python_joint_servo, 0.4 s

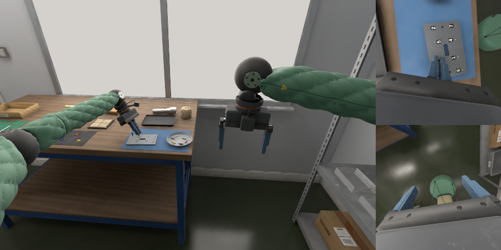R joints 96 37 -81 118 -81 99 -98, 639 -49 230, 0 0 -100, 0 -100 0, 110. L joints 79 43 -78 52 111 -90 -93, 973 451 33, -10 -50 -86, -98 18 0, 4. Torso joints 617. Camera 154 20 551, 87 17 -47, 19 -98 0
right.servo_j([1.668, 0.637, -1.417, 2.054, -1.410, 1.720, -1.707])
right.gripper.move(0.110)
left.servo_j([1.377, 0.755, -1.358, 0.909, 1.942, -1.565, -1.623])
left.gripper.move(0.004)
torso.move(0.617)

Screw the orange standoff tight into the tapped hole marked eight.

right.servo_j([1.669, 0.635, -1.416, 2.054, -1.409, 1.721, -1.703])
left.servo_j([1.407, 0.699, -1.398, 0.818, 1.939, -1.665, -1.829])
left.gripper.move(0.000)
